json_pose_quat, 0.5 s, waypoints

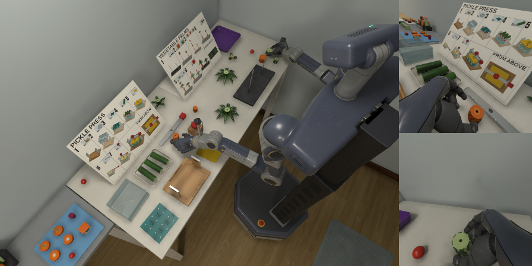R 623 -454 28, 68 28 -68, 39 -92 0, 30, tips 15 15 124, 15 77 125, 6 43 74, -10 40 66, -21 39 60. L 479 380 59, 72 -12 -68, -16 -99 0, 31, tips 15 -15 124, 15 -79 125, 6 -43 75, -10 -40 66, -21 -39 59. Base. Camera -77 639 1170, 40 -28 -87, -63 -78 -3
{"right": {"position": [0.623, -0.454, 0.028], "rotation": [0.078, -0.898, -0.181, -0.392], "gripper": 0.030, "thumb": [0.015, 0.015, 0.124], "index": [0.015, 0.077, 0.125], "middle": [0.006, 0.043, 0.074], "ring": [-0.010, 0.040, 0.066], "little": [-0.021, 0.039, 0.060]}, "left": {"position": [0.479, 0.380, 0.059], "rotation": [0.033, 0.915, -0.076, 0.396], "gripper": 0.031, "thumb": [0.015, -0.015, 0.124], "index": [0.015, -0.079, 0.125], "middle": [0.006, -0.043, 0.075], "ring": [-0.010, -0.040, 0.066], "little": [-0.021, -0.039, 0.059]}, "base": [0.000, 0.000, 0.000]}

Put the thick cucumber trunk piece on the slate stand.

{"right": {"position": [0.622, -0.454, 0.025], "rotation": [0.078, -0.898, -0.181, -0.393], "gripper": 0.018, "thumb": [0.015, 0.021, 0.124], "index": [0.015, 0.070, 0.125]}, "left": {"position": [0.479, 0.379, 0.059], "little": [-0.021, -0.039, 0.060]}}
